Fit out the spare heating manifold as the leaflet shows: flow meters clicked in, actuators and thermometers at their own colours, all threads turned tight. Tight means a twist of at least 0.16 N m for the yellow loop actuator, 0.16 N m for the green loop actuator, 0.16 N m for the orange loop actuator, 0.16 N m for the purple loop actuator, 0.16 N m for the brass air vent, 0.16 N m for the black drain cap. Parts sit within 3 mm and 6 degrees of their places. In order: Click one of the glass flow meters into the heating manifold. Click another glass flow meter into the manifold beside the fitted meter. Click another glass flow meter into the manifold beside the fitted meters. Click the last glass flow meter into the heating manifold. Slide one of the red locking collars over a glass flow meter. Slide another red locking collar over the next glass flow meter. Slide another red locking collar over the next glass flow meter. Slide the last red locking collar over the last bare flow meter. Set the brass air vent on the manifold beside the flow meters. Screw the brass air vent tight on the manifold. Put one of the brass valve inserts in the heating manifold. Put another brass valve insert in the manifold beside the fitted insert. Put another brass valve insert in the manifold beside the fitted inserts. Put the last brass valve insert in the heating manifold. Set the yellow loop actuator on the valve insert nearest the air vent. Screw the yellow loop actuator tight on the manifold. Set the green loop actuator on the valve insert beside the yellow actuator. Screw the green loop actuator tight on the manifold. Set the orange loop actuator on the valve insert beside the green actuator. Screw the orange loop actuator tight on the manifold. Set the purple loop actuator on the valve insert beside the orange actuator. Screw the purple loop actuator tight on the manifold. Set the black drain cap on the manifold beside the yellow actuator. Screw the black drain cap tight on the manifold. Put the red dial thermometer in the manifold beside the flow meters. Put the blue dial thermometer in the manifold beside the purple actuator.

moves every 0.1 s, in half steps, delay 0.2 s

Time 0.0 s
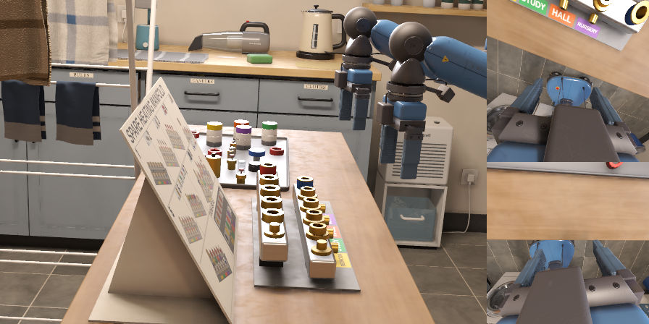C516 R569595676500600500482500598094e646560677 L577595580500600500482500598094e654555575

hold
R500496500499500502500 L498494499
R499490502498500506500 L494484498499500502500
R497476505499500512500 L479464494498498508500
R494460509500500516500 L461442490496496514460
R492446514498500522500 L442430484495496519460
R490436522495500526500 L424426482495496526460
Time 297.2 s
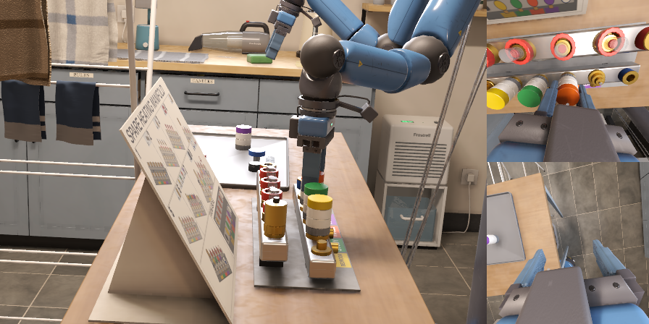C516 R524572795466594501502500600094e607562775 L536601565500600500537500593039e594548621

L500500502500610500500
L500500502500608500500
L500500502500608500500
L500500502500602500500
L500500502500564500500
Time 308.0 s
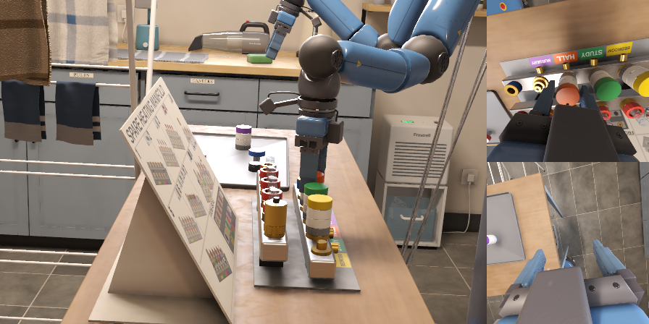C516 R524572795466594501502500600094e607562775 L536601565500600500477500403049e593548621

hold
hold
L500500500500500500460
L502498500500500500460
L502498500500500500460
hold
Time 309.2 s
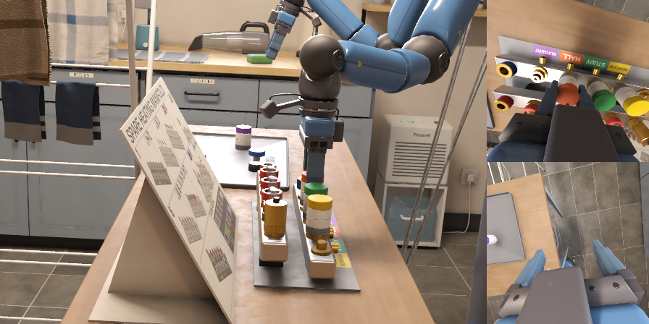C516 R524572795466594501502500600094e607562775 L536601565500600500497500400039e594548621

L500500500500610500500
L500500500500610500500
L500500502500610500500
L500500502500608500500
L500500502500608500500
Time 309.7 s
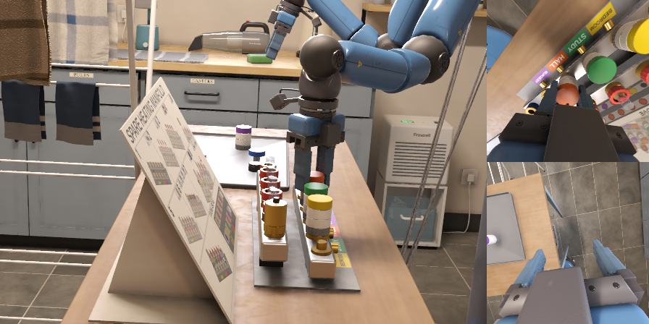C516 R524572795466594501502500600094e607562775 L536601565500600500415500448039e594548621

L500500500500610500500
L500500500500610498500
L500500500500610500500
L500500502500610500500
L500500502500610498500
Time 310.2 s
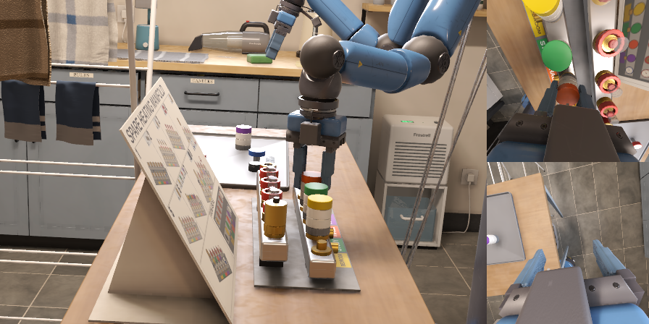C516 R524572795466594501502500600094e607562775 L536601565500600500412500547039e594548621

L500500502500608498500
L500498502500608500500
L500498502500610500500
L500498502500610498500
L500498502500610500500
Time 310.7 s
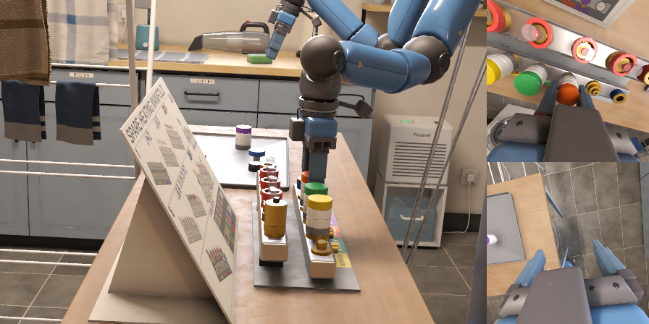C516 R524572795466594501502500600094e607562775 L536601565499600500496500600039e594548621

L500498502500610500500
L500498502500610500500
L500498502500608500500
L500498502500608500500
L500498502500610500500
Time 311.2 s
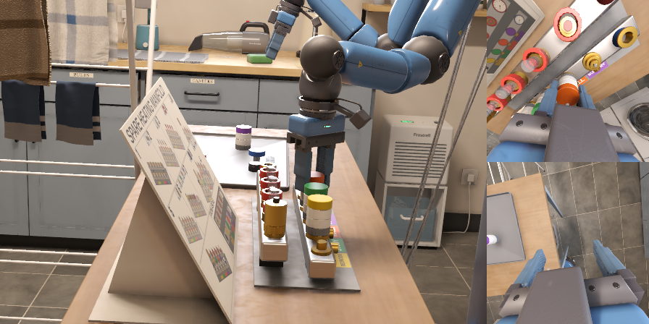C516 R524572795466594501502500600094e607562775 L536601565500600500585500553039e594548621

L500498502500586500500
L500498502500540500500
hold
hold
L500498502500500500510
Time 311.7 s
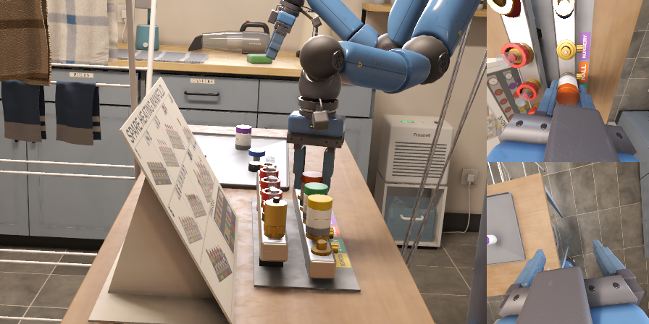C516 R524572795466594501502500600094e607562775 L536601565500600500597500477039e594548621

hold
hold
hold
L500498500500492500500
L500500500500454500500
L500500498500416500500
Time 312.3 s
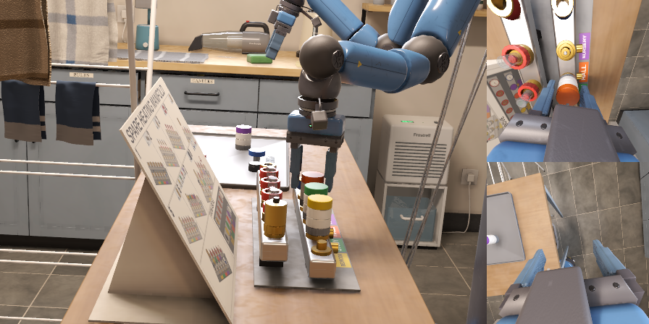C516 R524572795466594501502500600094e607562775 L536601565500600500597500476049e593548621

L500500500500400500500
L500498500500396500500
L502500500500396500500
L502500500500398500500
L500500500500396500500
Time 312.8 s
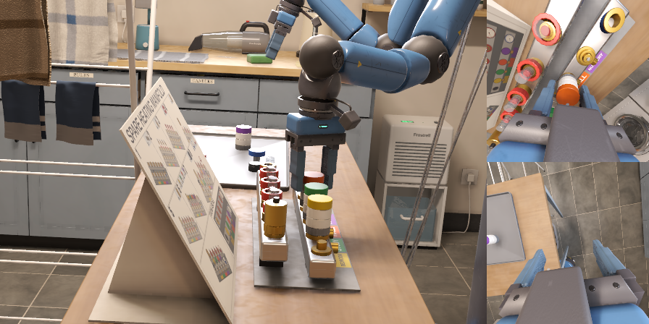C516 R524572795466594501502500600094e607562775 L536601565500600500588500547049e593548621

L500498500500396500500
L500498500500398500500
L500500500500396500500
L500500500500396500500
L500498500500396500500
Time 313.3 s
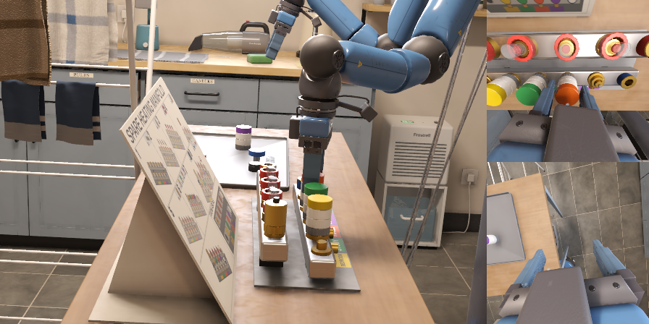C516 R524572795466594501502500600094e607562775 L536601565500600500510500599049e594548621

L500498500500396500500
L500500500500396500500
L500500500500398500500
L500500500500398500500
L502500500500396500500
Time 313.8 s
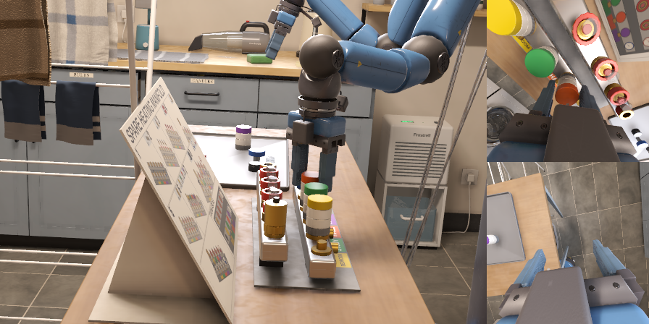C516 R524572795466594501502500600094e607562775 L536601565500600500422500563049e593548621

L502498500500396500500
L500498500500396500500
L500500500500396500500
L500500500500398500500
L500500500500398500500
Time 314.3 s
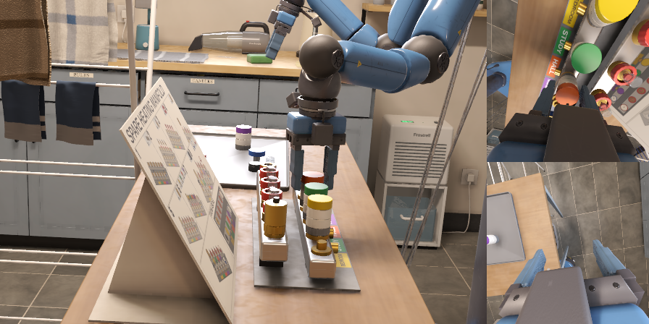C516 R524572795466594501502500600094e607562775 L536601565500600500405500469049e593548621

L500500500498396500500
L502500500498396500500
L502498502500396500500
L500498500500396502500
L500500500500396502500
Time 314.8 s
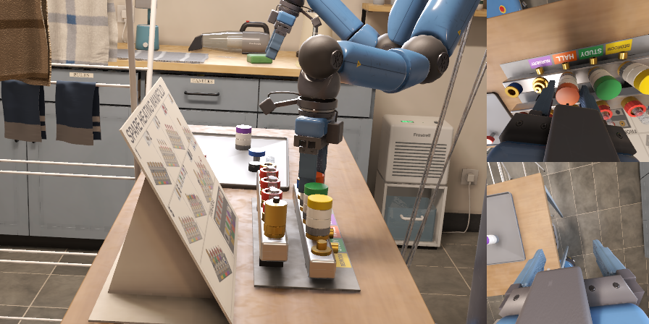C516 R524572795466594501502500600094e607562775 L536601565500600500473500404049e593548621

L500500500500404500500
L500498500500440500500
hold
hold
L500500500500500500460
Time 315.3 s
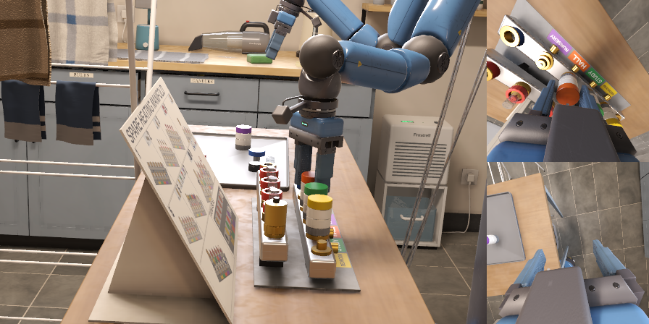C516 R524572795466594501502500600094e607562775 L536601565500600500554500416049e594548621

L500500500500500500460
L500500500500500500460
hold
L500500500500500500460
L500498502500502500490
L500498502500508500490
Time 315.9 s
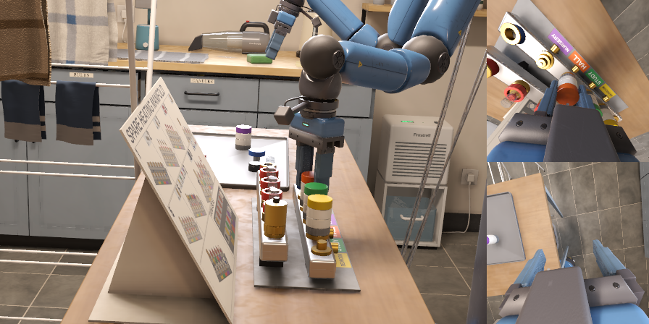C516 R524572795466594501502500600094e607562775 L536601565500600500556500417039e594548621

L500498502500546500490
L500498502500588500500
L500498502500606500500
L500498502500610500500
L500498502500610500500
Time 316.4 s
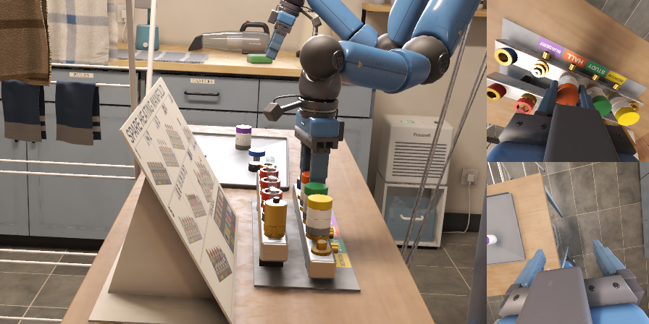C516 R524572795466594501502500600094e607562775 L536601565500600500514500401039e594548621

L500498502500610500500
L500498502500608500500
L500498502500608500500
L500498502500610500500
L500498502500610500500
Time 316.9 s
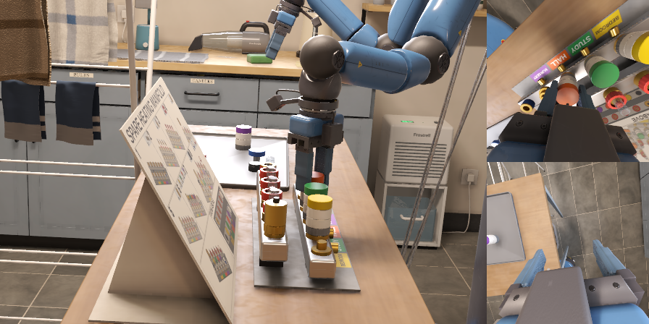C516 R524572795466594501502500600094e607562775 L536601565500600500422500438039e594548621

L500498502500610500500
L500498502500610500500
L500498502500610500500
L500498502500610500500
L500498502500610500500
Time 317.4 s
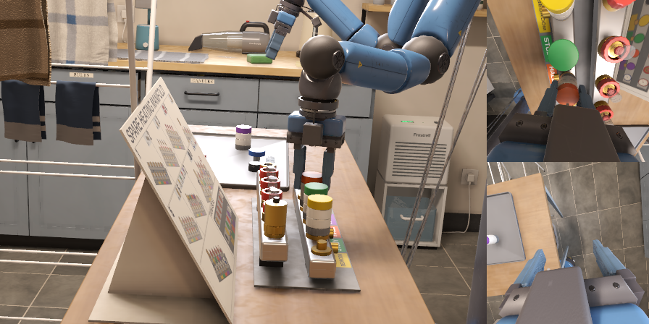C516 R524572795466594501502500600094e607562775 L536601565500600500407500536039e594548621

L500498502500610500500
L500498502500610500500
L500498502500610500500
L500498502500610500500
L500498502500610500500
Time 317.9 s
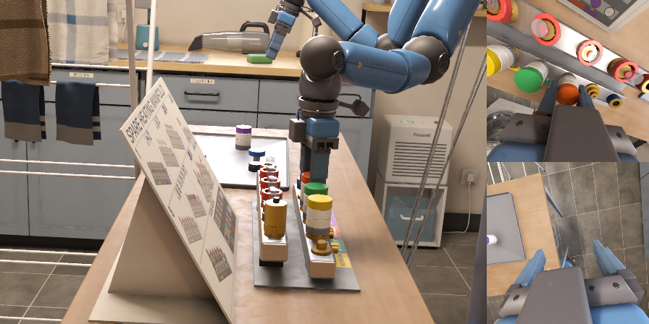C516 R524572795466594501502500600094e607562775 L536601565500600500484500599039e594548621

L500496502500610500500
L500496502500608500500
L500496502500608500500
L500496502500604500500
L500496502500566500500
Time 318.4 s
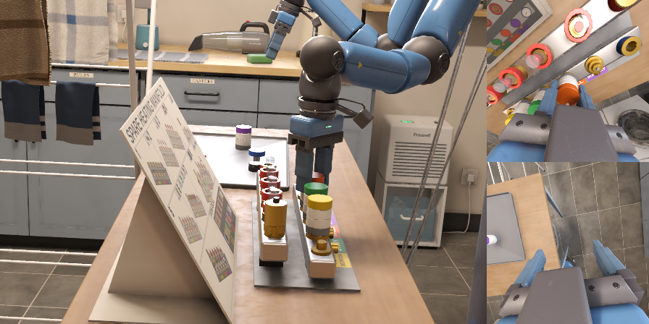C516 R524572795466594501502500600094e607562775 L536601565500600500577500564039e594548621

L500496500500528500500
hold
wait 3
L500498500500506500513
hold
hold
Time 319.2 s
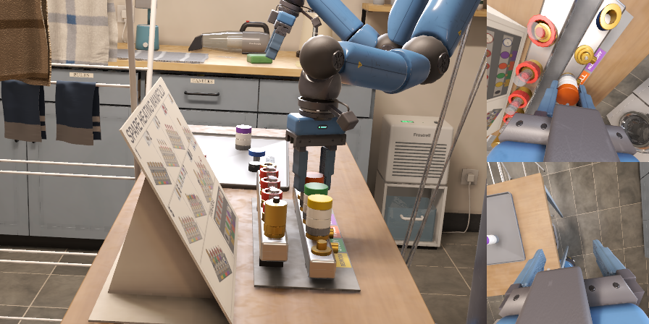C516 R524572795466594501502500600094e607562775 L536601565500600500595500532039e594548621

hold
hold
hold
L500492500
L500482502
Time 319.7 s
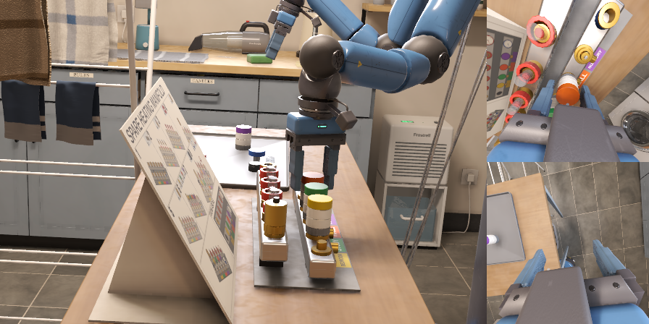C516 R524572795466594501502500600094e607562775 L536601565500600500596500530052e593548621

L500464506500498500500
L499452514500496500500
L494452532498490500500
L490462553498482502503
L483478579498474504500
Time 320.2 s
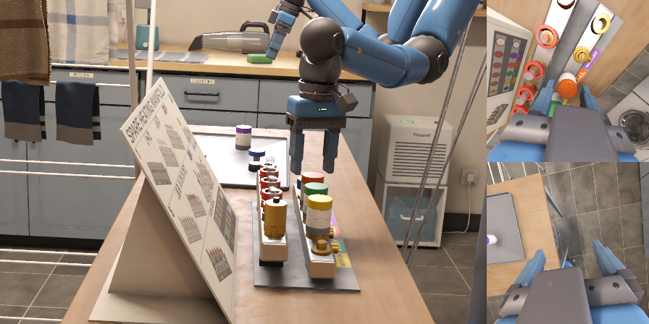C516 R524572795466594501502500600094e607562775 L536593567499600500595501532052e593548621

L479492597498466506500
L477498605500464506500
L477500607500464506500
L477500607502464506500
L479500609504464506500
